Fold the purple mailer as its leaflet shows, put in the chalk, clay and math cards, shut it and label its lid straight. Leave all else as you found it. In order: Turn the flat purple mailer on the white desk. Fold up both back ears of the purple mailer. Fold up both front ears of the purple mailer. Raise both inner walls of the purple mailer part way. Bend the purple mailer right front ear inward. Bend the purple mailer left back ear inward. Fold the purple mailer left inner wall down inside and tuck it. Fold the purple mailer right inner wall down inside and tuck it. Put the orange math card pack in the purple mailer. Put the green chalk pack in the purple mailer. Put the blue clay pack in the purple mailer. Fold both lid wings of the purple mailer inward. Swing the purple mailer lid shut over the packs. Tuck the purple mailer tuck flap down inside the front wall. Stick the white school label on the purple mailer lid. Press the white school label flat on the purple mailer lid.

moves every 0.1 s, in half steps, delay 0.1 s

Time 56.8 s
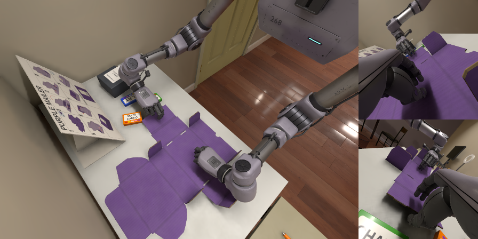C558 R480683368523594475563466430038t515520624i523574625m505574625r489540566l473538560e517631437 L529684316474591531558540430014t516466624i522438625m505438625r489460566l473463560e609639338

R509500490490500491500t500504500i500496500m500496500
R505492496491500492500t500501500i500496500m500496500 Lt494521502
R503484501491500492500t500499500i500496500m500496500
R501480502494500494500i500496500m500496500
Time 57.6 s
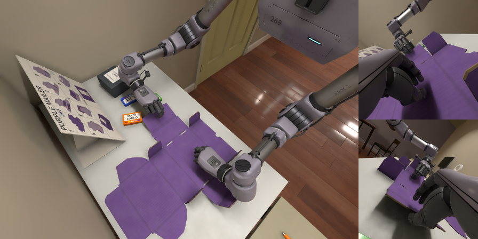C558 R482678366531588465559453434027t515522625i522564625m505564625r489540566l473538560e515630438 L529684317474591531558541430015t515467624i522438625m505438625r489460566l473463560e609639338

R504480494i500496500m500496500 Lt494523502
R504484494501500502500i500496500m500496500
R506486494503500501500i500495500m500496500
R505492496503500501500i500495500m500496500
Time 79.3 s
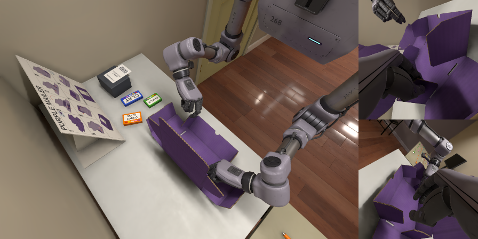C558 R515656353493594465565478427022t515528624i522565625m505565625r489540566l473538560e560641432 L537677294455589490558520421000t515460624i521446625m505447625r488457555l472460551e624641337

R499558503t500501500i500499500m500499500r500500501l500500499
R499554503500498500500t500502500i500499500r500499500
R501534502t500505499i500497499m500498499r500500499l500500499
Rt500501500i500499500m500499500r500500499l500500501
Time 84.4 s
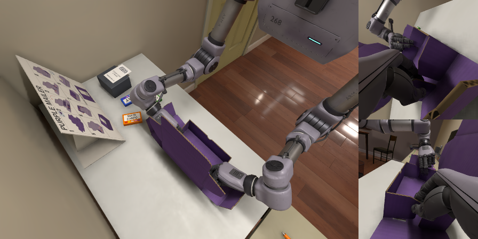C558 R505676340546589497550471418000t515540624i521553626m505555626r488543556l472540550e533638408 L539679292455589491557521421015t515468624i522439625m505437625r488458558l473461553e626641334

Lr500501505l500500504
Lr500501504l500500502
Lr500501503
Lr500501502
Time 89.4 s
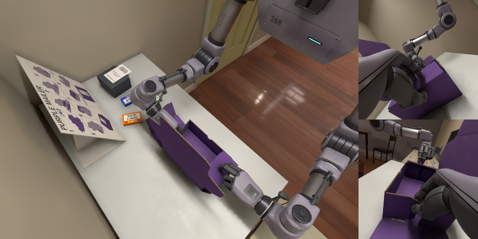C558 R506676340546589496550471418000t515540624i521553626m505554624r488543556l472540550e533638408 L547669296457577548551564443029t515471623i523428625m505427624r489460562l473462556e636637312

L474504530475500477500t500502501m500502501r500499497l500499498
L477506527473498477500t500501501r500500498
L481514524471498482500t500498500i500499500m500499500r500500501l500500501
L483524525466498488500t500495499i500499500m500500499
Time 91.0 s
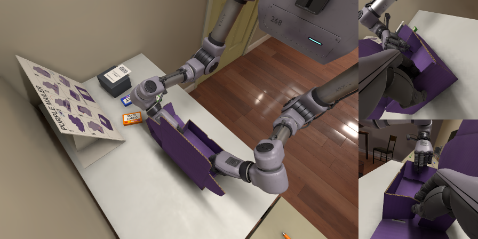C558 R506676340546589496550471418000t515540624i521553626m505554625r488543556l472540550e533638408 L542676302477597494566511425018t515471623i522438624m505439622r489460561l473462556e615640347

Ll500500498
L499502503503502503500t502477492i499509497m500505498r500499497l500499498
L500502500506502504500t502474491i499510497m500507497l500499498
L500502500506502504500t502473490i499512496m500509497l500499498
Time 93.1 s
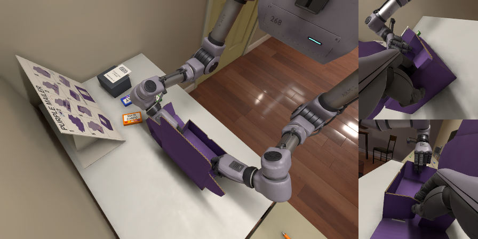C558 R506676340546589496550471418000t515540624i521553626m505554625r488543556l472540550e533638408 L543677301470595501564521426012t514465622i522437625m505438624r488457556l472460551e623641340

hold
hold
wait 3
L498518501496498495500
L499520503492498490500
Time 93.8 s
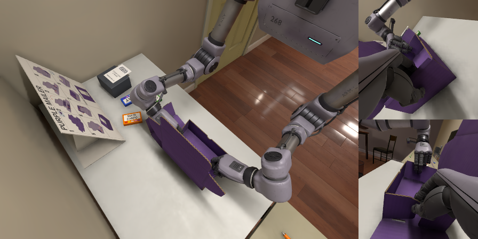C558 R506676340546589496550471418000t515540624i521553626m505554625r488543556l472540550e533638408 L543677301471596500564520426012t514464622i522436625m505438624r488457556l472460551e623641340

L497520503489498487500
L499522503490498489500
L499524503496496493500
L501526502501496497500
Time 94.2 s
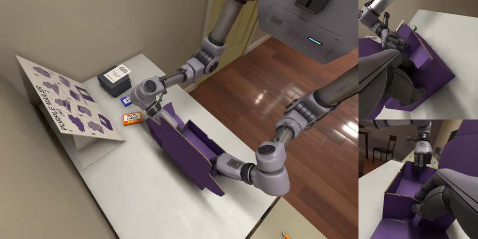C558 R506676340546589496550471418000t515540624i521553626m505554625r488543556l472540550e533638408 L543677301477597493566511426011t514464622i522437624m505438623r488457556l472460551e618640345

Ri500493497
hold
L500526500501500497500
hold
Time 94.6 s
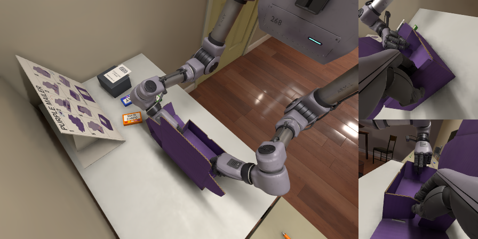C558 R506676340546589496550471418000t515540624i521553625m505554625r488543556l472540550e533638408 L543677301476597494567512427011t514464622i522437624m505438623r488457556l472460551e618640346

hold
L499520504501502508500t503485494i499509497m500508497
L499514504500506519500t501495498i500503499m500503499
L499510504500506523500t500499500i500501500m500501500
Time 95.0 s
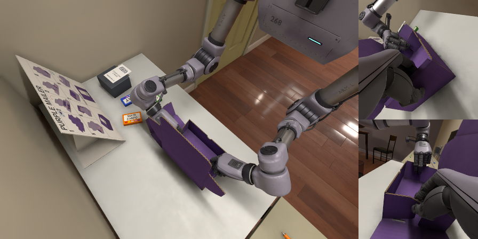C558 R506676340546589496550471418000t515540624i521553625m505554625r488543556l472540550e533638408 L543677301471596494565515426012t514465622i522438624m505438623r488457556l472460551e620641345

L498504505499506522500t501502502i500499501m500499501r500503510l501503508
L499504503501506516500t502489498i500504499m500504499r500503508l501502507
L500506500503504509500t504476492i499510497m500509497r500501504l500501503
L502508499504502505500t504471489i499512496m500510496r500500497l500500498
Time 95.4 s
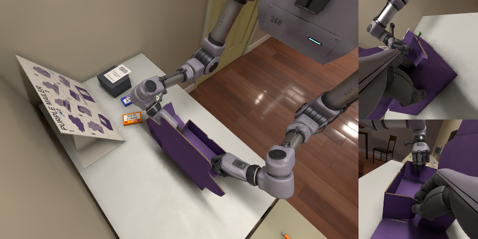C558 R506676340546589496550471418000t515540624i521553625m505554625r488543556l472540550e533638408 L543677301459591496560524423015t514468623i522436625m505438624r489460563l473462557e628641342

L502506499506502504500i499513496m500511496r500500497l500500498
L500506500506502504500m500511495r500500497l500500498
L500506500503502503500t504476490r500499497l500499498
L499508503499500498500
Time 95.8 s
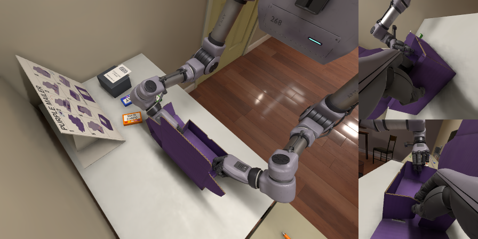C558 R506676340546589496550471418000t515540624i521553625m505554625r488543556l472540550e533638408 L544677300456590499558527423011t514464623i522437625m505438624r489459559l473462555e631641339

L497508503494498494500i499514495m500512494r500499498l500499498
L497510503491496492500
L497512503490494491500
L497512503490494489500r500499499l500499498
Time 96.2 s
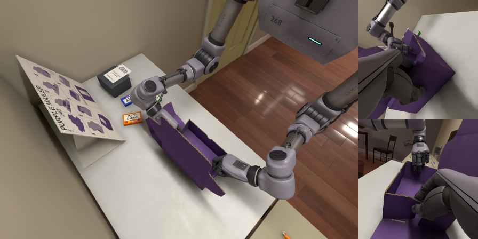C558 R506676340546589496550471418000t515540624i521553625m505554625r488543556l472540550e533638408 L544677300460591493561521424010t514463622i522437625m505439624r488458557l473461552e629641342

L497512503490496489500
hold
L498512501499498496500
hold
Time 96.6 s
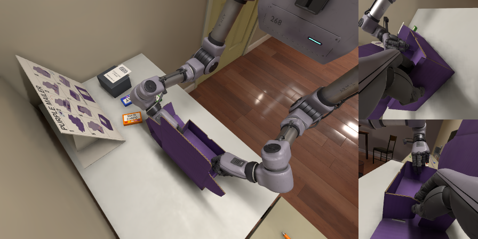C558 R506676340546589496550471418000t515540624i521553625m505554625r488543556l472540550e533638408 L544677300465593487564514424009t514463622i522438624m505439623r488457556l472460551e624641347

hold
L500510500503504503500t504479492i499510497m500509497
L500508500509506508500t502490497i500505499m500504499
L498506501512506511500t500499500i500501500m500501500
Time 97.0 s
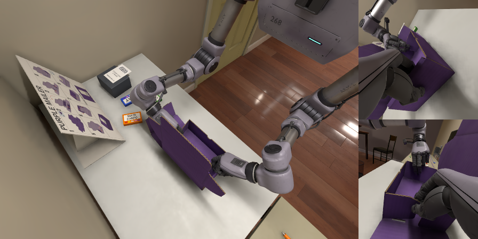C558 R506676340546589496550471418000t515540624i521553625m505554625r488543556l472540550e533638408 L544677300464593489563516424010t514463623i522438624m505439623r488457556l472460551e624641347

L498504501512506511500t502499501i500499501m500499501r500503510l501502509
L498504501509504508500t503487497i500505499m500504499r500502508l501502507
L500504500506502506500t504475490i499511496m500510496r500501504l500501504
L500506500506502506500t504472488i499514495m500512495r500500497l500500498
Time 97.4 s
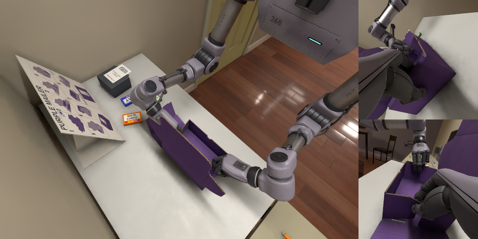C558 R506676340546589496550471418000t515540624i521553625m505554625r488543556l472540550e533638408 L544677300458591497559525423013t515465624i522437625m505438624r489460564l473462557e629641340

L500506500506504506500t504472488m500512495r500500497
L499504503506504506500m500512495r500500497l500500498
L499504503506502504500t504475489r500499497l500499498
L497504503501500496500l500499498
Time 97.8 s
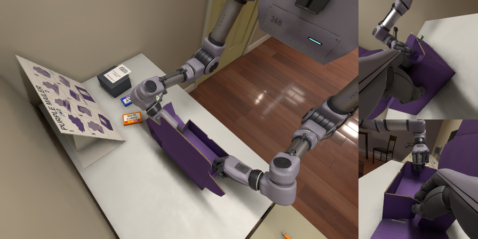C558 R506676340546589496550471418000t515540624i521553625m505554625r488543556l472540550e533638408 L544677300454589501556530423009t514462623i522438625m505439625r489460560l473462555e632641337

L495506504495496487500
L493508504492494484500i499514495m500513494r500499498l500499498
L493508504490494482500
L493510504490494482500
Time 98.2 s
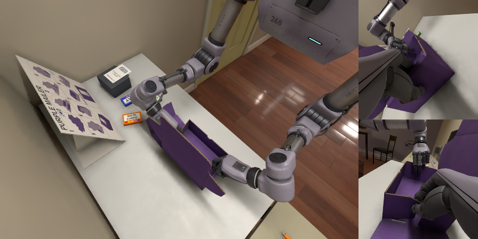C558 R506676340546589496550471418000t515540624i521553625m505554625r488543556l472540550e533638408 L544678300462593496561522424008t514462623i522438624m505439624r488458557l472461552e628641340

L493512504492494484500
L495512504496496489500i499511496r500499499l500499499
hold
Lt505475489m500510496
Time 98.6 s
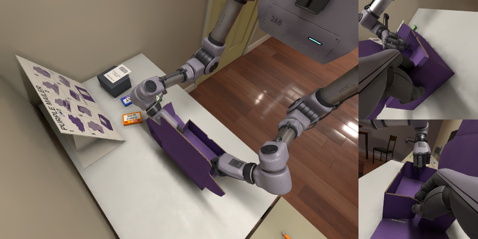C558 R506676340546589496550471418000t515540624i521553625m505554625r488543556l472540550e533638408 L544678300471595490565512425007t513462623i522440624m505441623r488457556l472460551e621641346

Rt501509497
Lt504481492i499508497m500508497
L498510501504504505500t501493498i500503499m500503499
L498508501506506513500t500499500i500501500m500501500
L500506500508506516500t500499500
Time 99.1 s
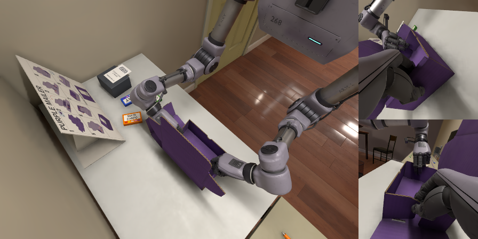C558 R506676340546589496550471418000t515540624i521553625m505554625r488543556l472540550e533638408 L544678300469595492564514425008t514463623i522440624m505441623r488457555l472459551e622641345

L500506500508504516500t502498500i500498501m500498502r500503511l501503509
L500506500509504514500t503485495i500504499m500503499r500503509l501503507
L500506500508504510500t504475490i499510497m500509497r500501504l500501504
L500506500505504509500t504471487i499513495m500512494r500500497l500500498
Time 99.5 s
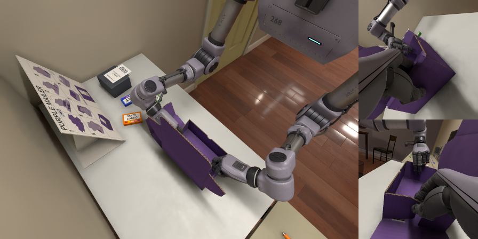C558 R506676340546589496550471418000t515540624i521553625m505554625r488543556l472540550e533638408 L544678300459591498560525424012t514465624i522438625m505438625r489460563l473462557e629642340

L499504503505504509500t504473488r500500497
L499502503507504508500t504475489r500500497l500500498
L499502503m500511495r500499497l500499498
L497504503501500496500l500499498
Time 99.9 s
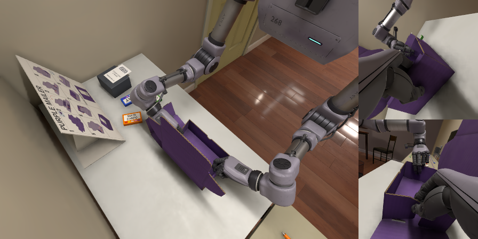C558 R506676340546589496550471418000t515540624i521553625m505554625r488543556l472540550e533638408 L544678300454589502556531423007t514462623i522439624m505440624r489460560l473462555e633641336

L495504504495496487500r500499498l500499498
L493504504494494481500
L491506505493494479500r500499499l500499498
L491508505492494477500
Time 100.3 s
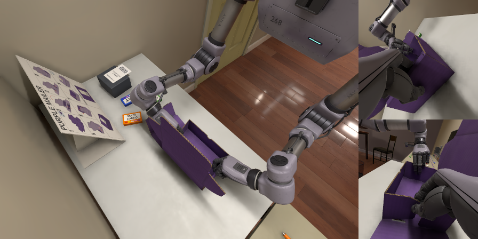C558 R506676340546589496550471418000t515540624i521553625m505554625r488543556l472540550e533638408 L544678300461592499560525424006t514461623i522440624m505440624r488458557l473461552e628641339

L491510505493494479500
L493510504495496487500
hold
L496510501501500497500
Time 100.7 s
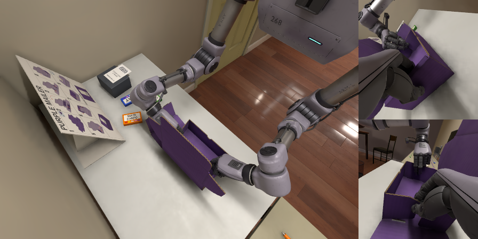C558 R506676340546589496550471418000t515540624i521553625m505554625r488543556l472540550e533638408 L544678300473596492566512425005t514462623i522441624m505441623r488458555l472460551e620641345

hold
L496512501i499508497m500508497r500499500
L494514502501500497500t504478491i499507498m500507498
L494516502502500495500t504480492m500506498
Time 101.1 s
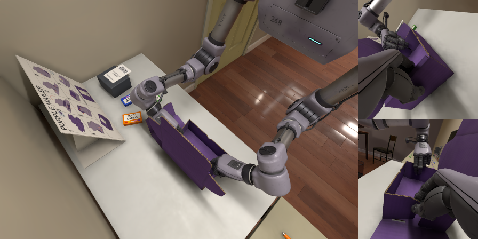C558 R506676340546589496550471418000t515540624i521553625m505554625r488543556l472540550e533638408 L544678300473596492566512425005t514461623i522441624m505441623r488457555l472460551e620641345

L494520502502500493500t504481492i500506498
L494522502502500493500t504482493
L494524502502498493500i500505498m500505498
L496526501502498493500
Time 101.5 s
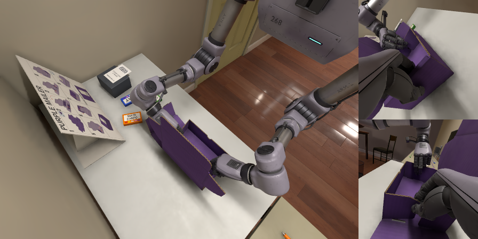C558 R506676340546589496550471418000t515540624i521553625m505554625r488543556l472540550e533638408 L543678300476597491566510425006t514462623i522441624m505442623r488457554l472460551e618640346

Lt503483494
Lm500504499
L496526501i500504499
hold
Lt503485494i500503499m500503499
Lt502488496i500502500m500502500
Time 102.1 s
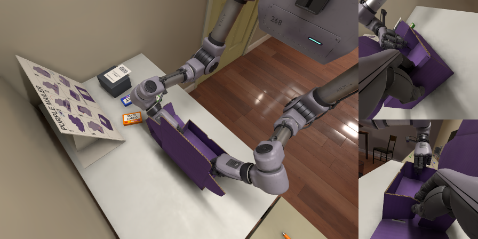C558 R506676340546589496550471418000t515540624i521553625m505554625r488543556l472540550e533638408 L543678300477597490566508426006t514462623i522441624m505441623r488457554l472460551e617640347

L496528501t502490497i500501500m500501500
Lt502492498
Lt502493498i500501500m500501500
Li500499500m500500501
Lt501493498
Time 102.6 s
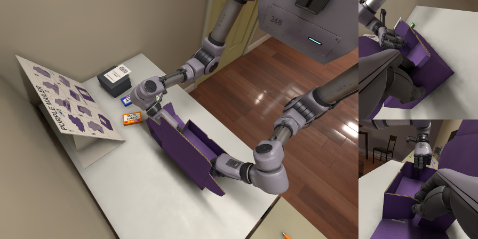C558 R506676340546589496550471418000t515540624i521553625m505554625r488543556l472540550e533638408 L543678300477597490566508426007t515463623i522441624m505441623r488457554l472460551e617640347

L499528503t501494498m500499500r500500502
Lt501495499
Lt500498500r500500501
Lt500499500r500500501
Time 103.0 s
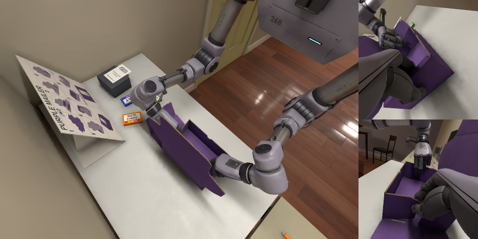C558 R506676340546589496550471418000t515540624i521553625m505554625r488543556l472540550e533638408 L543679300477597490566508426010t515464624i522440624m505440624r488457554l472460551e617640347

L501526502t500500499r500500501
Lt500499499i500499500m500499500r500500501
Lt500499499i500498500m500498500
Lt500499499
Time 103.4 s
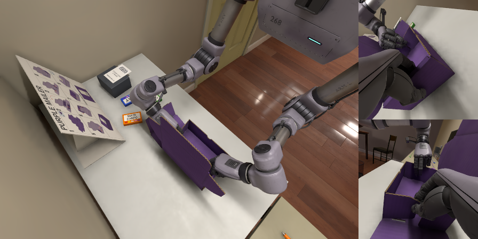C558 R505676340546589496550471418000t515540624i521553625m505554625r488543556l472540550e533638408 L542679300476597490566508426013t514467624i522439624m505440624r488457552l472460551e617640347

hold
Li500501500
L504526499t501498500
hold
Lt501497500i500501500
Lr500499503
hold
Lt500496499
Lr500499503
L504528501506500494500r500499504
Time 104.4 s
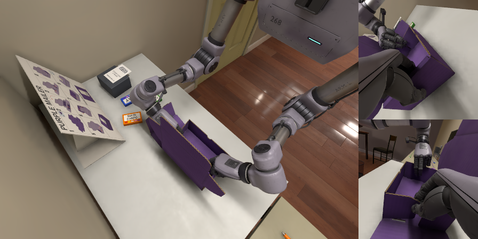C558 R505676340546589496550471418000t515540624i521553625m505554625r488543556l472540550e533638408 L542679300476597490566508426014t515468624i522439624m505438624r488457552l472460551e616640347

Lt500496499
L504530501
Lr500498504
L504532501t500495499
Lr500498505
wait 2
Lr500498505
hold
Lt501500500i500498501m500499501r500502515l501502509
Lt500502500i500501501m500502501r501503513
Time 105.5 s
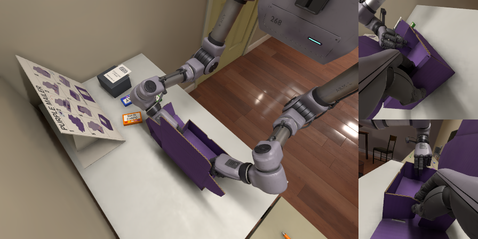C558 R505676340546589496550471418000t515540624i521553625m505554625r488543556l472540550e533638408 L542679300476597490567508426013t515467624i522439624m505438624r488457554l472460551e617640347

L505534502
Lt500501501i500503501m500503501r500501510l500500502
Lt500501500i500504500m500504500r500501509
Li500505500m500504500
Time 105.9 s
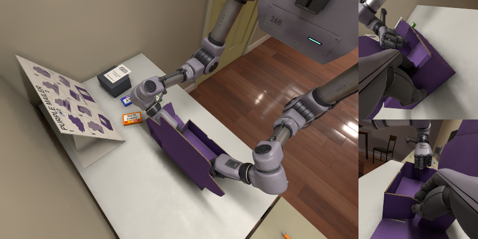C558 R505676340546589496550471418000t515540624i521553625m505554625r488543556l472540550e533638408 L542679300476596490567509426013t515469624i522440626m505440625r488459557l473462560e617640347

Lt500501500i499506500m500505500
Li500501500m500502500
Lt500495499i500502499m500501499
Lt501488497i500505497m500504497r500500506l500500498
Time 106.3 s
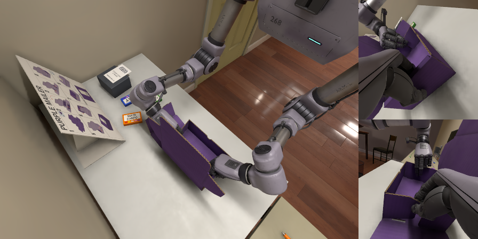C558 R505676340546589496550471418000t515540624i521553625m505554625r488543556l472540550e533638408 L542679300476596490567509426011t515470624i521443626m505443626r488460557l473462560e617640347

Lt502482494i499509496m500508496r500499504
Rt499509497m500495498 Lt502482494i499510496m500508496r500499502l500500497
Lt502482494m500508496r500499501
Lr500500501l500500498
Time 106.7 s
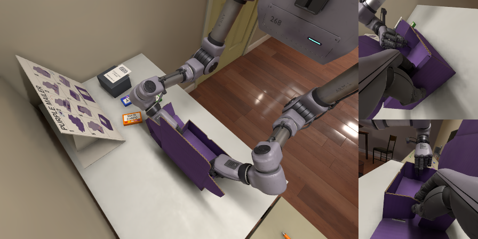C558 R505676340546589496550471418000t515540624i521553625m505554625r488543556l472540550e533638408 L542679300476597490567509426007t515467624i521445625m505444624r488457555l473462557e617640347

L510532505506500494500l500500498
L512528504513502500500r500500501l500500498
L511524502517504507500
L511520502520504508500l500499498
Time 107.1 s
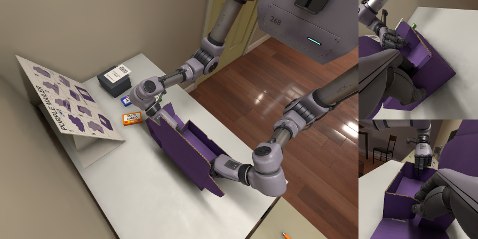C558 R505676340546589497549471418000t515540624i521553625m505555625r488543556l472540550e533638408 L542679300474596493565512425007t515467624i521445625m505445624r488456556l473462555e617640345

L511518502520504510500
L511514501521504512500
L511512501520504510500l500499498
L510516503515502506500
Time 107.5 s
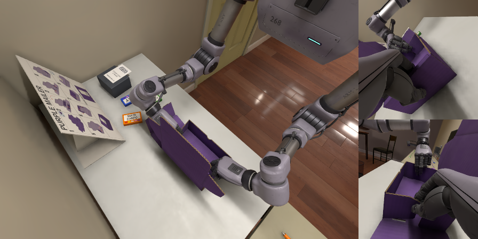C558 R505676340546589497549471418000t515540624i521553625m505555625r488543556l472540550e533638408 L542678300466594504561525425005t514468624i521447624m505447623r488455557l473461553e624641338

L508520504
L508524504506500500500l500499499
L506526504
L506526506502498495500r500501499
